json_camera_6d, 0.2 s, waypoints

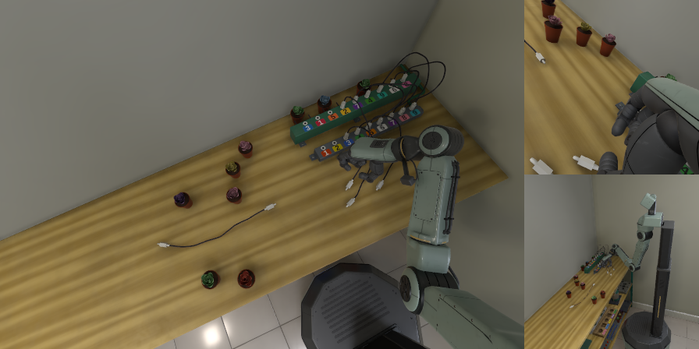R 290 -4 805, -3 53 85, -80 -52 30, 14, tips 22 33 129, 23 80 130, 8 53 89, -13 48 80. Base. Camera 840, -11 -37 -92
{"arm": {"position": [0.290, -0.004, 0.805], "rotation": [-0.603, 0.667, -0.437, -0.797, -0.523, 0.301], "gripper": 0.014, "thumb": [0.022, 0.033, 0.129], "index": [0.023, 0.080, 0.130], "middle": [0.008, 0.053, 0.089], "ring": [-0.013, 0.048, 0.080]}, "base": [0.000, 0.000, 0.000]}

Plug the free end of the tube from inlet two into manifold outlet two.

{"arm": {"position": [0.291, 0.000, 0.808], "rotation": [-0.595, 0.660, -0.458, -0.803, -0.517, 0.297], "gripper": 0.014, "thumb": [0.023, 0.033, 0.129], "index": [0.023, 0.080, 0.131], "middle": [0.008, 0.053, 0.090], "ring": [-0.013, 0.048, 0.080]}, "base": [0.000, 0.000, 0.000]}
